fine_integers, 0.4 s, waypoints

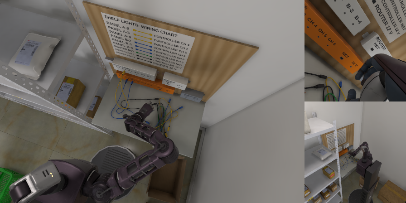R 521 -212 1000, 33 -24 -91, 90 -20 38, 11, tips 14 22 90, 15 55 91, 5 36 62, -8 34 55, -18 33 50. Base. Camera 250 -314 1977, 31 10 -94, 31 -95 1
52124,-21190,100024,21595,16738,1634,1140,1415,2198,9007,1455,5549,9057,482,3647,6207,-817,3410,5546,-1770,3261,4988,0,0,0

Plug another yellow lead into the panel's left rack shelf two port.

48530,-29394,95038,25960,12091,1020,1237,1411,2232,9027,1376,5680,9150,452,3653,6237,-817,3327,5557,-1749,3254,4991,-3,1,-1
